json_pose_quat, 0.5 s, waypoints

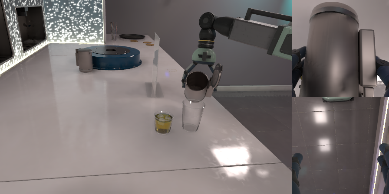R 568 16 304, 0 0 -100, 0 100 0, 126, tips 0 -75 146, 12 74 147, -12 74 147. L 415 528 135, -18 7 -98, -38 -92 0, 102, tips 0 59 146, 12 -60 147, -12 -60 147. Camera -341 867 427, 90 -15 -40, -14 -99 5
{"right": {"position": [0.568, 0.016, 0.304], "rotation": [0.000, 0.000, -1.000, 0.001], "gripper": 0.126, "thumb": [0.000, -0.075, 0.146], "index": [0.012, 0.074, 0.147], "middle": [-0.012, 0.074, 0.147]}, "left": {"position": [0.415, 0.528, 0.135], "rotation": [0.019, -0.976, 0.193, 0.097], "gripper": 0.102, "thumb": [0.000, 0.059, 0.146], "index": [0.012, -0.060, 0.147], "middle": [-0.012, -0.060, 0.147]}}

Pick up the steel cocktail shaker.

{"right": {"position": [0.567, 0.016, 0.304]}, "left": {"position": [0.380, 0.541, 0.159], "rotation": [-0.022, -0.975, 0.193, -0.104], "gripper": 0.088, "thumb": [0.000, 0.022, 0.144], "index": [0.012, -0.029, 0.147], "middle": [-0.012, -0.029, 0.147]}}
